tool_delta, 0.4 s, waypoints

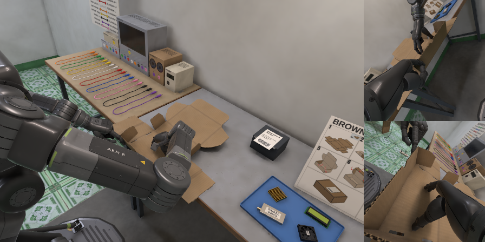R -44 741 719, -1 100 4, -59 -4 80, 96, tips 15 -12 123, 24 106 124, 6 106 125, -10 40 66, -22 39 60. L -267 724 751, 21 98 4, -97 21 -12, 0, tips 33 -78 95, 29 -109 122, 5 -40 64, -10 -38 59, -22 -37 54. Base. Camera 1555, 3 61 79, 100 -6 0

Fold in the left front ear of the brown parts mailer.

R503497514502502500493t500516504i500500500m500486503r500499499l500500500 L465533483499501500500t501499500i500498499m500500500r500501500l500500500 B500500500
